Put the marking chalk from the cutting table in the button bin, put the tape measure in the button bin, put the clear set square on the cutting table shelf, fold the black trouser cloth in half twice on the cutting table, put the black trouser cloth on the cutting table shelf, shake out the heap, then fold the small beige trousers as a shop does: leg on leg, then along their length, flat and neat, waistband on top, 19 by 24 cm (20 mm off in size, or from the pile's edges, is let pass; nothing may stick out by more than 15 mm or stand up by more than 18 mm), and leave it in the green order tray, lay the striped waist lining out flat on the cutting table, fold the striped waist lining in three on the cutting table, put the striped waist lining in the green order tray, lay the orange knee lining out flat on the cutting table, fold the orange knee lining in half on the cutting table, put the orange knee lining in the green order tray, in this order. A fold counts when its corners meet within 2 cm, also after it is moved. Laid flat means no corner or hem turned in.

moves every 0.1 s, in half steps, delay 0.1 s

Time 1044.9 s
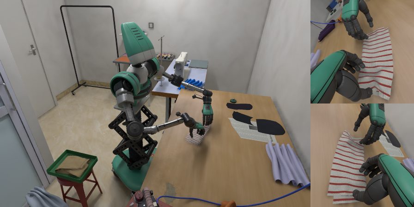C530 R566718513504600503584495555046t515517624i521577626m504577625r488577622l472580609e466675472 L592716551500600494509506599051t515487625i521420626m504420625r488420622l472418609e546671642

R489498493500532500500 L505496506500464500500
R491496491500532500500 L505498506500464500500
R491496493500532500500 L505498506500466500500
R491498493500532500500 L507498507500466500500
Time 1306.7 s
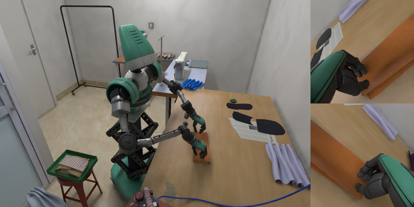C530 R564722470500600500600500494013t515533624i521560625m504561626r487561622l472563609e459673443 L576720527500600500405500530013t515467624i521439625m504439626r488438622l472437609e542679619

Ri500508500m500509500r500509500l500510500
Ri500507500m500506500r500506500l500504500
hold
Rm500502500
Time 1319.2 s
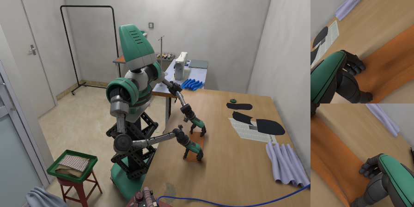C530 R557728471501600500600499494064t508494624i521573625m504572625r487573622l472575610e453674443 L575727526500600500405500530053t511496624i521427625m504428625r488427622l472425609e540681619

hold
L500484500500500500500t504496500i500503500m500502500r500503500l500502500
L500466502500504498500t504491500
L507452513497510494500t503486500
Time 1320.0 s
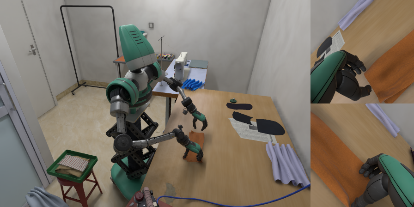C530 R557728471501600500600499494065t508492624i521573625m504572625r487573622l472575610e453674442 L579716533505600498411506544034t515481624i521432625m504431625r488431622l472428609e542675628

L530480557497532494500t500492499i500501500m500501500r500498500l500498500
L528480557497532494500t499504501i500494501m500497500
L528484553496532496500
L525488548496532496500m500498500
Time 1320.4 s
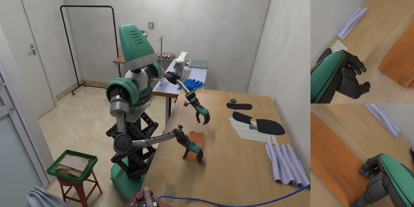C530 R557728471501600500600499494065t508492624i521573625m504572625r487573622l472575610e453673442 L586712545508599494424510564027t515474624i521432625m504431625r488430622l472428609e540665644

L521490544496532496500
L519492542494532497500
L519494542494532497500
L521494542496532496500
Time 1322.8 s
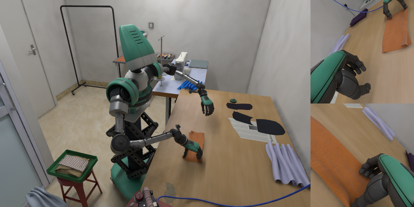C530 R557727472509600499599491494065t508492624i521573625m504572625r487573622l472575610e449673442 L596707566506598480473521594031t515476624i521430625m504430625r488430622l472428609e533650659

R503498510
R506500517500498500500
R508500523
R509500525
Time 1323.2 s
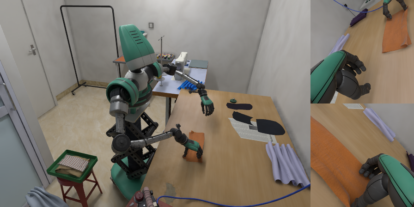C530 R558727475509600499599491494065t508492624i521573625m504572625r487573622l472575610e450674442 L596707566506598480473521594031t515476624i521430625m504430625r488430622l472428609e533650659

R506498523500498500500
R506498523
R506500523
R507500525500498500500
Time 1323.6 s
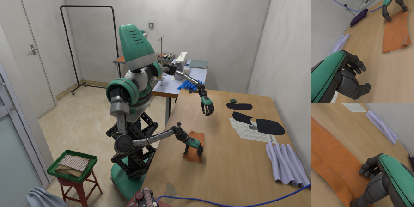C530 R559726479509600499599491495065t508492624i521573625m504572625r487573622l472575610e453676444 L596707566506598480473521594031t515476624i521430625m504430625r488430622l472428609e533650659

R507500525
R508500523500498500500
R506500523500498500500
R506498523500496500500
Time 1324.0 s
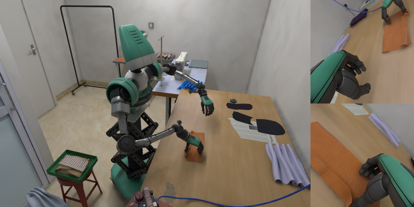C530 R561727485509600499600491497065t508492624i521573625m504572625r487573622l472575610e456679446 L596707566506598480473521594031t515476624i521430625m504430625r488430622l472428609e533650659

R506498523
R506500519
R505500514
R503500508
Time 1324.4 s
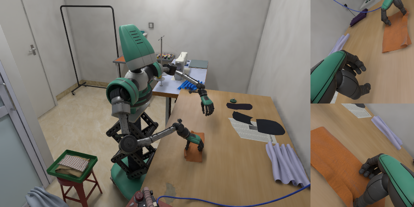C530 R562727489509600500600491498065t508492624i521573625m504572625r487573622l472575610e459680449 L596707566506598480473521594031t515476624i521430625m504430625r488430622l472428609e533650659

R500500502
hold
hold
hold
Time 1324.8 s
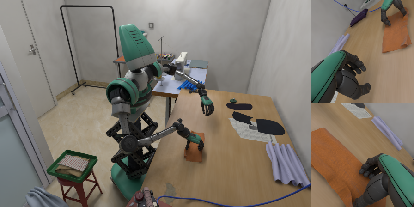C530 R563727490509600500600491498065t508492624i521573625m504572625r487573622l472575610e459681449 L596707566506598480473521594031t515476624i521430625m504430625r488430622l472428609e533650659

hold
hold
hold
R496498498
R490498499
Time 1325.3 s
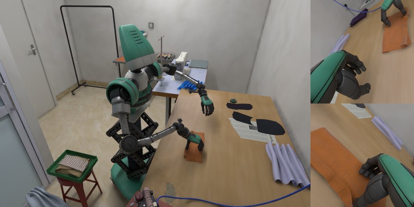C530 R563727490509600500600491498065t508492624i521573625m504572625r487573622l472575610e459681449 L596707566506598480473521594031t515476624i521430625m504430625r488430622l472428609e533650659

R486500499
R482500498
R479500496
R480500498
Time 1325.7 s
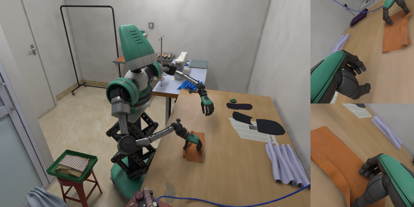C530 R559727490509600500600491498065t508492624i521573625m504572625r487573622l472575610e457680448 L596707566506598480473521594031t515476624i521430625m504430625r488430622l472428609e533650659

R482498498500498500500
R482500498
R486500497
R490500497
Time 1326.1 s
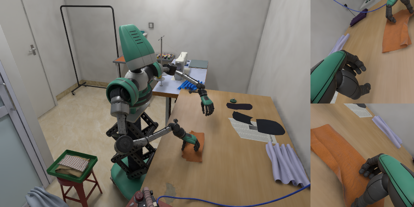C530 R556727490509600500600491499065t508492624i521573625m504572625r487573622l472575610e453679446 L596707566506598480473521594031t515476624i521430625m504430625r488430622l472428609e533650659

hold
R498500500
hold
hold
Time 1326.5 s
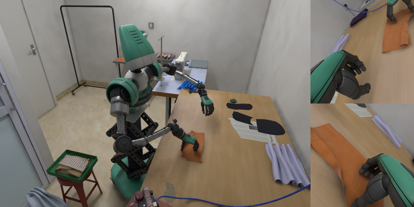C530 R554727489509600500600491499065t508492624i521573625m504572625r487573622l472575610e452679446 L596707566506598480473521594031t515476624i521430625m504430625r488430622l472428609e533650659

L493500491502494502500t500504500i500496500m500496500r500496500l500496500
L486502477504486502500t500506500i500494500m500494500r500494500l500494500
L478502464504478502500
L471502455506472503500
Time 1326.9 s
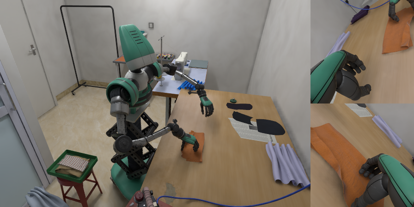C530 R554727489509600500600491499065t508492624i521573625m504572625r487573622l472575610e452679446 L594708564507598482466519592039t515480624i521426625m504426625r488425622l472423609e533650659

L468500449506470503500
L468500447506468503500e520514478
L468502449507468505500
L469504451507468505500
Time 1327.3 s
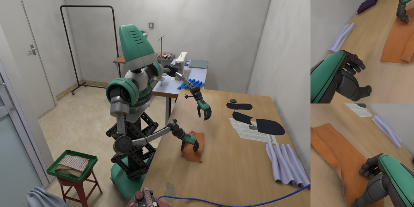C530 R554727489509600500600491499065t508492624i521573625m504572625r487573622l472575610e452679446 L588708553507599489446513583043t515482624i521424625m504424625r488424622l472422609e536652656

L463512454507470505500
L459518456507472505500
L455522456507472505500
L455522456505472506500
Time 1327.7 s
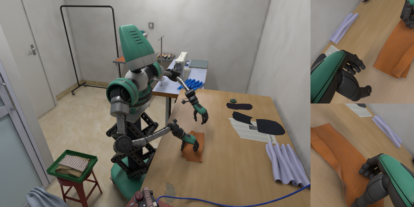C530 R554727489509600500600491499065t508492624i521573625m504572625r487573622l472575610e452679446 L579712544505600495429507570043t515482624i521424625m504424625r488424622l472422609e540660648

L455524456505472506500
L459526458505474506500
L469536469504482504500
L480546484504490504500
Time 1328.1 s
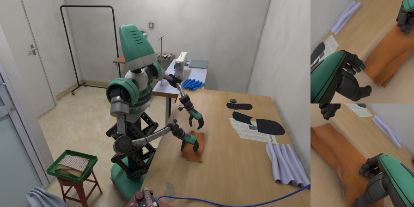C530 R554727489509600500600491499065t508492624i521573625m504572625r487573622l472575610e452679446 L570717535501600499416502555043t515482624i521424625m504424625r488424622l472422609e542670636

L491544493
L498536498
L500520500
hold
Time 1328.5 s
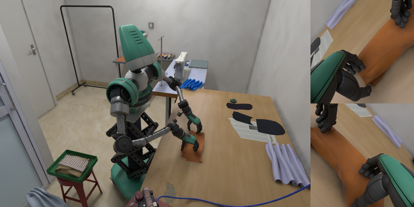C530 R554727489509600500600491499065t508492624i521573625m504572625r487573622l472575610e452679446 L569726534500600501415500552043t515482624i521424625m504424625r488424622l472422609e541674632

hold
hold
L496500500t500495500i500505500m500505500r500505500l500506500
L494500501m500510500
L492500499i500505500m500506500r500505500
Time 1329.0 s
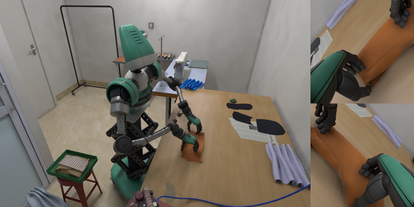C530 R554727489509600500600491499065t508492624i521573625m504572625r487573622l472575610e452679446 L568726534500600500415500552038t515480624i521427625m504426625r488426622l472425609e541675632

L492498499t500496500i500505500m500505500r500505500l500505500e502496500
L492498499i500505500m500503500r500505500e502496500
L492498501t500497500e500498500
L492500499t500497500m500501500e498502500
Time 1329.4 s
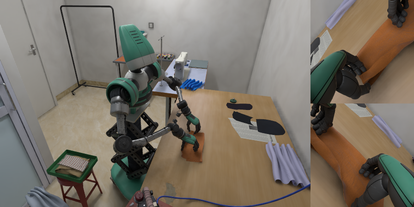C530 R554727489509600500600491499065t508492624i521573625m504572625r487573622l472575610e452679446 L567726534500600500415500552027t515476624i521433625m504434625r488432622l472431609e541674632

L492500499i500502500r500505500l501505500e500502500
L492500499t501489497i500506498m500503499r500506500l501507500
L494500499t502481495i500511497m500506498r500506500
L496498498t501484495
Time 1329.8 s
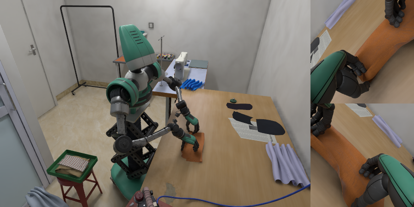C530 R554727489509600500600491499065t508492624i521573625m504572625r487573622l472575610e452679446 L565726533500600500415500552017t516469623i521438624m504436625r488438622l473436609e541675632

Lt500493498i500504499r500503500l500502500
Lt499502502i500500501m500501501r500503500l500503500
Lt500506502i500499501
Lt500506502i500498501r500502500l500503500
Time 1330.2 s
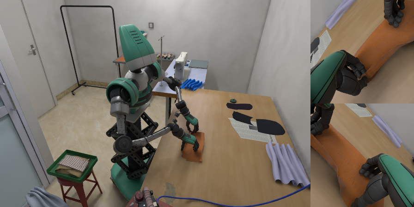C530 R554727489509600500600491499065t508492624i521573625m504572625r487573622l472575610e452679446 L565726533500600501415500552003t516460621i521443624m504440624r488442622l473440609e540675632

Lt500505502i500499501m500501501r500503500l500503500
Lt499504502
hold
Lt500501500m500501500r500502500l500501500
Li500501500m500501500l500502500
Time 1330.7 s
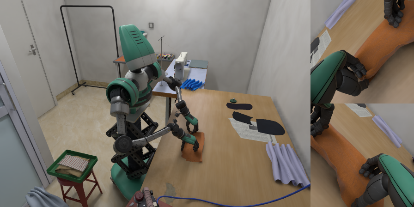C530 R554727489509600500600491499065t508492624i521573625m504572625r487573622l472575610e452679446 L565726533500600500415500552010t515467624i521442625m504441625r488445622l473443609e540675632

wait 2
Lt500501501
hold
Li500499501
Lr500501500
Lt500499500i500501500m500501500l500501500
L498500498r500502500
L496500496
L494502497m500501500
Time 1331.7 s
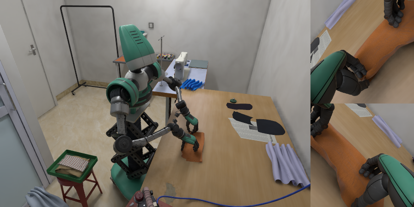C530 R554727489509600500600491499065t508492624i521573625m504572625r487573622l472575610e452679446 L564726533500600500415500552010t515467624i521443625m504442625r488447622l473446609e540675632

L496502496
L498500498
Lt500499500l500501500
hold
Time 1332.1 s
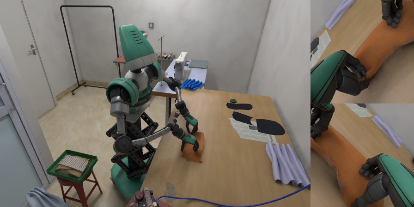C530 R554727489509600500600491499065t508492624i521573625m504572625r487573622l472575610e452679446 L564726532500600500415500552009t515467624i521443625m504443625r488448622l473446609e540676631

hold
Lt500495499i500503500m500502500
Lt501488496i499507498m500504499r500501500
Lt502481493i499511496m500506498
Lt502482493i499510496m500506498r500502500l500501500
hold
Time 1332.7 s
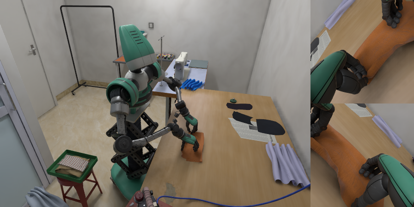C530 R554727489509600500600491499065t508492624i521573625m504572625r487573622l472575610e452679446 L564726532500600500415500552000t516461623i521446625m504446625r488449622l472447609e540676631

Li500510496l500502500
Lt502484494i500511496r500501500
Lm500502499
Lm500503499l500501500
Lt501484494i498512496r500501500
Ll500501500
Lt502483493i499513495r500501500
Li499514495m501503499r500502500l500501500
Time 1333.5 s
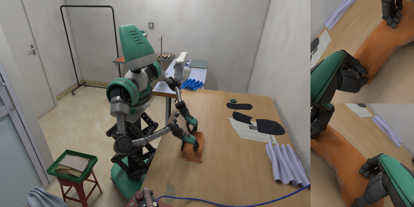C530 R554727489509600500600491499065t508492624i521573625m504572625r487573622l472575610e452679446 L564726533500600500415500552000t516458623i522445626m504450624r488452622l472450609e540676631

hold
hold
Lt502482492m500504498l500501500
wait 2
L500492500
L500484500
L502476500
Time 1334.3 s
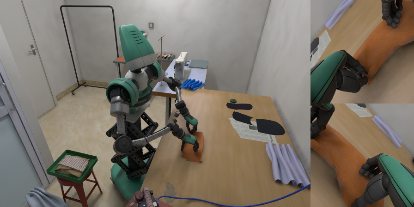C530 R554727489509600500600491499065t508492624i521573625m504572625r487573622l472575610e452679446 L564726532500600500415500552000t515459623i520445626m504450624r488453622l472451609e540675631

L502472500498498498500
L506468501498500496500
L510468503497500494500
L512470503495500492500
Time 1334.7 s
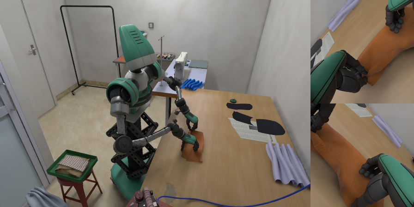C530 R554727489509600500600491499065t508492624i521573625m504572625r487573622l472575610e452679446 L564720532502600499415502552000t515459623i520445626m504451624r488453622l472451609e541674632

L510472503495500492500
L508476503495500494500
L506482501497500494500
hold
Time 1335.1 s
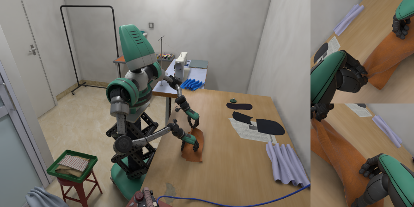C530 R554727489509600500600491499065t508492624i521573625m504572625r487573622l472575610e452679446 L567714533506600496415507552000t515459623i520445626m504451624r488453622l472451609e542672634

hold
hold
hold
R498500496500502500500
R497500490500504502500
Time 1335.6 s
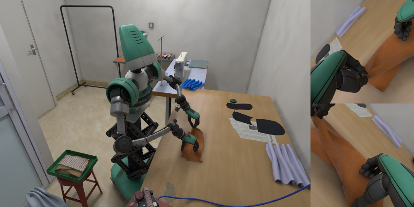C530 R554727489509600500600491499065t508492624i521573625m504572625r487573622l472575610e452679446 L567713533508600496415509552000t515459623i520445626m504451624r488453622l472451609e542672634

R496502484501504506500
R496504480501504506500
R496502478500504504500
R496502478500504504500
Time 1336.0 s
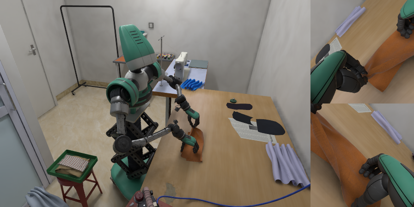C530 R553727486506600500600494496065t508492624i521573625m504572625r487573622l472575610e452678445 L567713533508600496415509552000t515459623i520445626m504451624r488453622l472451609e542672634

R496500478500504502500e497486490
R495500476500506502500
R495500476
R496502478500504500500
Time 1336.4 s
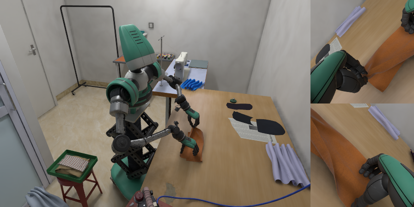C530 R553727481504600500600496493065t508492624i521573625m504572625r487573622l472575610e450676443 L567713533508600496415509552000t515459623i520445626m504451624r488453622l472451609e542672634

R495500476498504500500
R496498478500504500500
R496498482500504500500
R497500486 L500498500
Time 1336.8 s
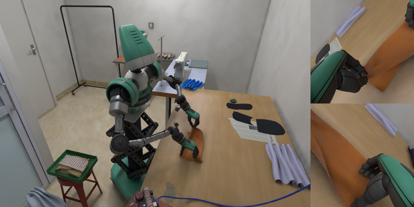C530 R551728476504600500599496490065t508492624i521573625m504572625r487573622l472575610e448674442 L567713533508600496415509552000t515459623i520445626m504451624r488453622l472451609e542672634

hold
hold
hold
R500492500t507506501i500504500m500504500r500503500l500504500
R500482500500500502500t507511501
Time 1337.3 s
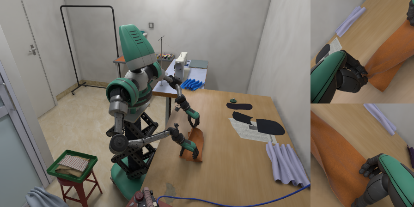C530 R551728475504600500599496489065t508492624i521573625m504572625r487573622l472575610e448673442 L567713533508600496415509552000t515459623i520445626m504451624r488453622l472451609e542672634

R498472500t505512500i500503500
R492470503500502502500t502510499
R480478502500502504500t500510499
R468488503500502504500t500512500
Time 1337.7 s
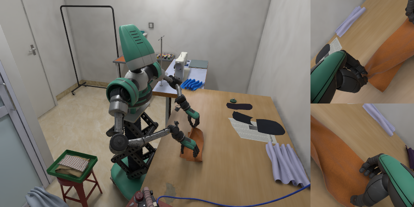C530 R550723475503600500599497488056t515505624i521576625m504576625r487576622l472579610e448672441 L567713533508600496415509552000t515459623i520445626m504451624r488453622l472451609e542672634

R460492504500504502500t501515499i500493499m500497499
R462492504t500503500i500500501m500500501
R468494505500502502500t500502500i500499500m500500501
R478496504500502502500i500504501m500502501
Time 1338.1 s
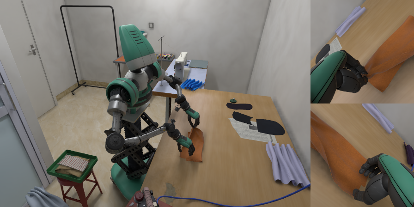C530 R543721476501600500599499486040t516519624i521573625m504575625r487576622l472579610e443669439 L567713533508600496415509552000t515459623i520445626m504451624r488453622l472451609e542672634

Ri500502500
hold
hold
hold
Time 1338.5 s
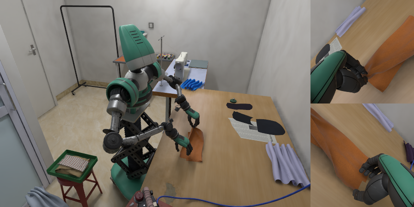C530 R540720476500600500599500485044t515517624i521576626m504576626r487576622l472579610e441668438 L567713533508600496415509552000t515459623i520445626m504451624r488453622l472451609e542672634

hold
R498502500t500505501i500494500m500494500r500494500l500497500
R496508498
R494512499i500494500m500494500r500494500
R494516501t500502500i500499500m500499500l500496500
R494518503t500508498i500495499m500497499l500495500
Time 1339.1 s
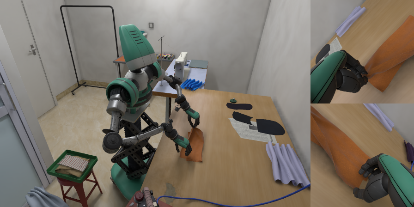C530 R540721476500600500599500485035t515521625i521571626m504571626r487571622l472576610e440668438 L567713533508600496415509552000t515459623i520445626m504451624r488453622l472451609e542672634

R496518500t500503500i500498500m500498500l500500499
R498518500t500506499i500496499m500497499l500498500
R500518500t500499500i500501500m500499500
R500514500
